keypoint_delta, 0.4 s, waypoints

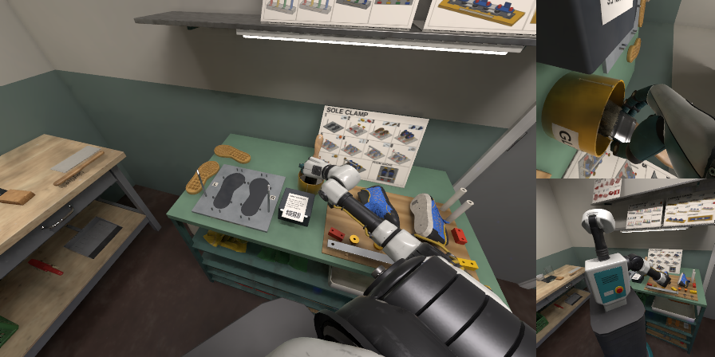R 193 577 626, 24 56 80, -96 0 28, 45, tips 15 16 124, 24 76 125, 6 76 126, -10 43 56, -22 42 51. Base. Head -30 45. Camera 670, 0 71 70, 100 0 0

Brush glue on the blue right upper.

R501500503488499504514499496t501531492i499484497m499484496r500500500l500500500 B500500500 E501500
